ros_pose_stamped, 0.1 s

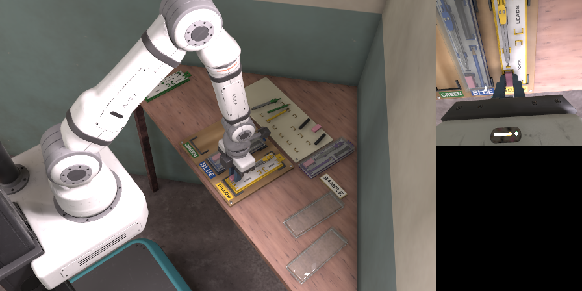R 442 -105 40, -1 0 -100, -4 -100 0, 15. Base. Camera -39 -668 1151, 36 49 -80, 80 -60 0
pose: {position: {x: 0.4425, y: -0.1050, z: 0.0402}, orientation: {x: -1.000, y: 0.022, z: 0.005, w: 0.001}}
gripper: {position: 0.0146}
base: {forward: 0.0000, left: 0.0000, turn_left: 0.000}

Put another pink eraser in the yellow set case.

pose: {position: {x: 0.4425, y: -0.1051, z: 0.0376}, orientation: {x: -1.000, y: 0.021, z: 0.005, w: 0.001}}
gripper: {position: 0.0099}
base: {forward: 0.0001, left: 0.0000, turn_left: 0.000}
